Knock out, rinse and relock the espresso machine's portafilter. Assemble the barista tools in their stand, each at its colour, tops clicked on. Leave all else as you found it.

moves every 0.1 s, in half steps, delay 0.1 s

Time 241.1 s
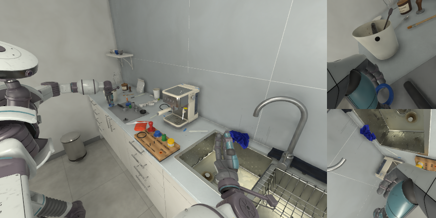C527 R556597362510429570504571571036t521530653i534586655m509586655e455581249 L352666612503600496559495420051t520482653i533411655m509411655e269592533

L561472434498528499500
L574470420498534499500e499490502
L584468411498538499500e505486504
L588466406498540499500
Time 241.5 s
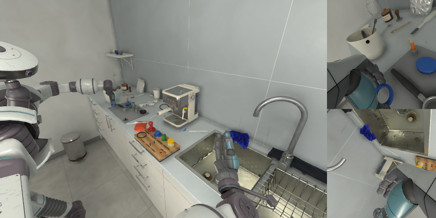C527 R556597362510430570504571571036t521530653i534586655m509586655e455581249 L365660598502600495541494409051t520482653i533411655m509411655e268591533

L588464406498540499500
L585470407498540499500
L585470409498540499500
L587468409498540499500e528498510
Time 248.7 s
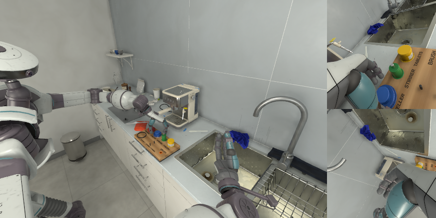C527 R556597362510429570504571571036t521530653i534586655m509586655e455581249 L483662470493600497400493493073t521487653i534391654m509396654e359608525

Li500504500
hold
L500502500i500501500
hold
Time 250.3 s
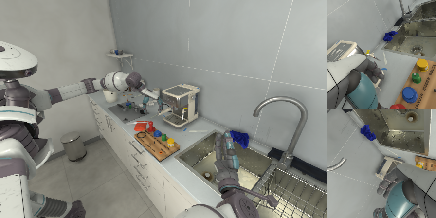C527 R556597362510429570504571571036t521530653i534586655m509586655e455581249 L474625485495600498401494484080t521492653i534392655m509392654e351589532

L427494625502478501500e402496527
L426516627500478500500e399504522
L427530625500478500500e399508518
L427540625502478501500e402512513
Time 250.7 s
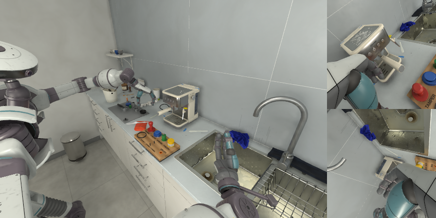C527 R556597362510430570504571571036t521530653i534586655m509586655e455581249 L459625511495600497405495469080t521492653i534392655m509392654e331588538

L429536626503478499500e406510508
L429538626503478499500e412508503
L427540623503478499500e417508501
L427540623503478499500e422506498
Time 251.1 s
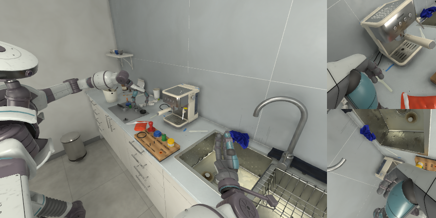C527 R556597362510430570504571571036t521530653i534586655m509586655e455581249 L445632537497600497411496455080t521492653i534392655m509392654e311590540

L427540623502480501500e427504496
L429538626503480499500
L427540623503478499500
L427542623503478499500
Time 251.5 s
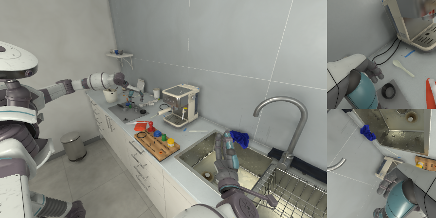C527 R556597362510430570504571571036t521530653i534586655m509586655e454581249 L430640562498600498418497442080t521492653i534392655m509392654e296591539

L429538624503478499500e458502494
L427540623503478499500e464498494
L427540623503478499500e470502494
L427538623503478499500e479506495
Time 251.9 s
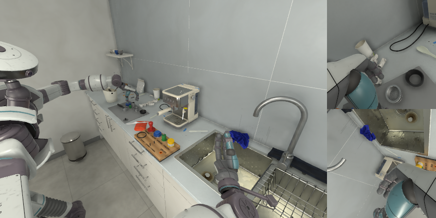C527 R556597362510430570504571571036t521530653i534586655m509586655e454581249 L415649587499600498428498430080t521492653i534392655m509392654e287592538

L430542622503478499500e488506498
L431542620503480499500
L436546611503482499500
L451544587503484499500
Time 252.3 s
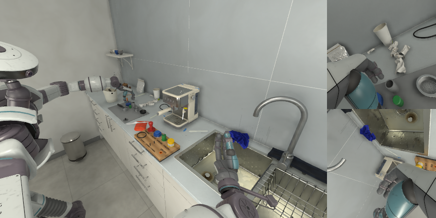C527 R556597362511430570504571571036t521530653i534586655m509586655e454581249 L401657612499600499439498420080t521492653i534392655m509392654e284593537

L468540556503490499500
L485526531504494501500
L494516513
hold
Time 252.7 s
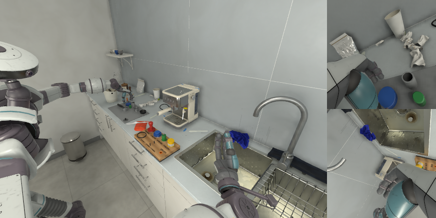C527 R556597362510430570504571571036t521530653i534586655m509586655e454581249 L395664623500600499445499416080t521492653i534392655m509392654e285596537

L500502500
hold
hold
L500512500t500497500i500501500m500502500
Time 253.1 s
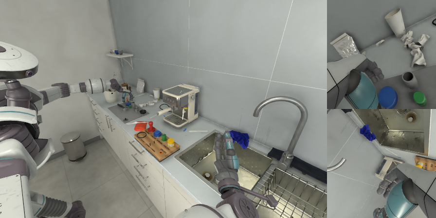C527 R556597362510429570504571571036t521530653i534586655m509586655e454581249 L394665624499600500445500416080t521492653i534392655m509392654e286597537

L498524499499500497500t500494500i500504500m500505500
L496534499
L497532501t500495500i500504500m500505500
L500528500t500496500i500505500m500505500
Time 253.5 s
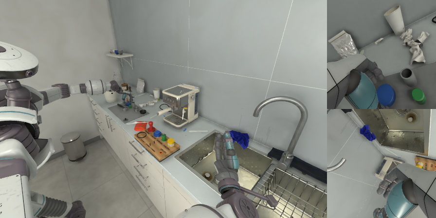C527 R556597362510430570504571571036t521530653i534586655m509586655e455581249 L394669623500600500445500416071t521487653i534395655m509396654e286598537

L500518500t500496500m500505500
L500510500t500496500i500505500m500505500
Lt500496500i500505500m500505500
Li500505500m500505500
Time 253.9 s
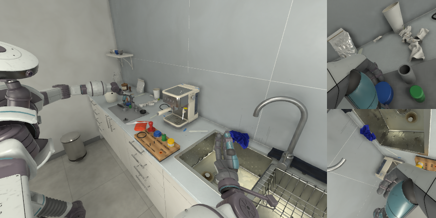C527 R556597362510429570504571571036t521530653i534586655m509586655e454581249 L394673623500600500445500416061t521482653i534401655m509402654e286600537

Lt500496500i500505500m500505500
Lt500496500i500505500m501500500
Li500505500m500499500
Li500502500m500502500
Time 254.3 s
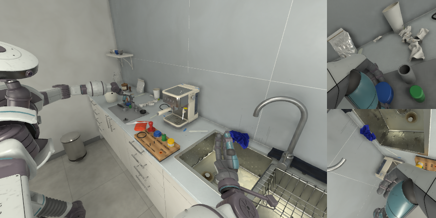C527 R556597362510429570504571571036t521530653i534586655m509586655e454581249 L394673623500600500445500416054t522480653i534406655m509405655e286600537

Lt501489499i499505499m500507499
L501494496t501481497i499509498m500510498
L510464482500502500500t501479496i499510498m500510497e491480501
L521428463500506500500t501477496i499512498m500511497e487468502
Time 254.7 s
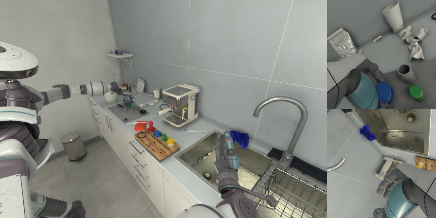C527 R556597362510430570504571571036t521530653i534586655m509586655e455581249 L394672623500600500445500416051t521479653i534407655m509407655e286600537

L539408435500512500500t502478496
L551418408500516500500
L564438389500520500500
L569452380500522500500e503488503
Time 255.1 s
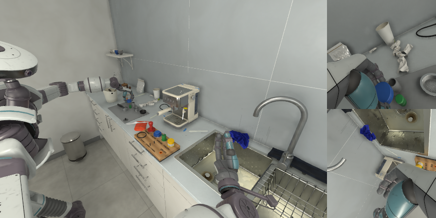C527 R556597362510429570504571571036t521530653i534586655m509586655e455581249 L402656608501600500438501422051t521478653i534408655m509407654e283594537

L573462375497522501500e513490505
L574462373497522501500e521492505
L574462373498522499500e530496506
L574462373498522499500e533494507
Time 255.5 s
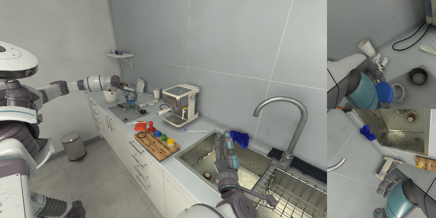C527 R556597362510429570504571571036t521530653i534586655m509586655e455581249 L417648583500600500427500432051t521478653i534408655m509407654e285592537

L574464373498522499500
L574462373498522499500
L573460375498522499500
L573462375497522501500e563496507
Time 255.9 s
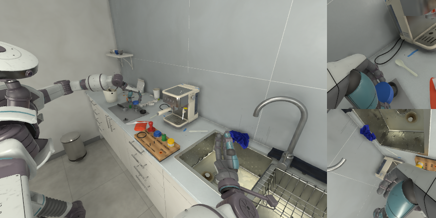C527 R556597362510429570504571571036t521530653i534586655m509586655e455581249 L432640557501600500417501444051t521478653i534408655m509407654e292592539

L573464375497522501500e572492506
L573462375498522499500e577492504
L573464375498522499500e582496501
L571464374498522499500e587494499
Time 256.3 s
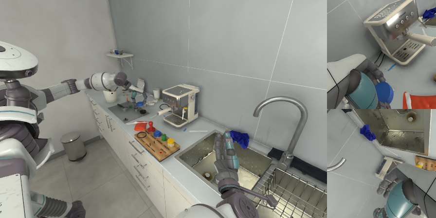C527 R556597362510429570504571571036t521530653i534586655m509586655e455581249 L446632532501600499410500457051t521478653i534408655m509407654e307591540

L573462375498522499500e593492494
L571464374500522500500e599492490
L573468375500522500500e600492486
L571482374498522499500t503478496m499511497e602496481
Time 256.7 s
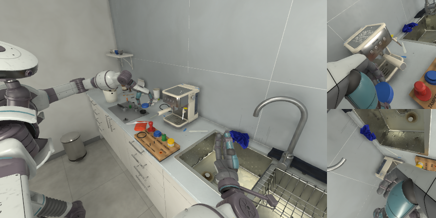C527 R556597362510429570504571571036t521530653i534586655m509586655e455581249 L461625506501600499404500472051t521478653i534408655m509407654e326589539

L573502377498522499500e600506475
L568528384499520497500e593518471
L554568405499516497500e571538472
L541600430498512499500e549554475
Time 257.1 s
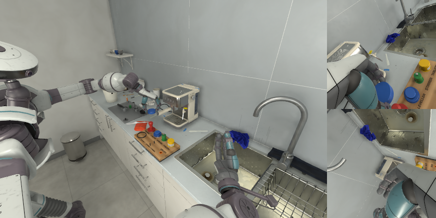C527 R556597362510429570504571571036t521530653i534586655m509586655e455581249 L475627481501600498401500486050t522478653i534408655m509407654e346590534

L527620452500510500500e529564478
L521620465501508498500e520564479
L515592476e510550484
L508562484e506534489
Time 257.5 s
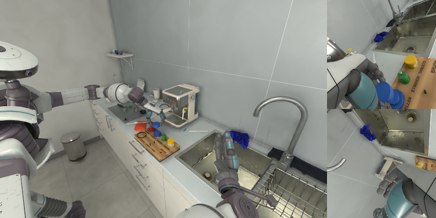C527 R556597362510430570504571571036t521530653i534586655m509586655e455581249 L481650471500600499400500493050t522478653i534408655m509407654e354602529

L503526492
hold
L499500502
hold
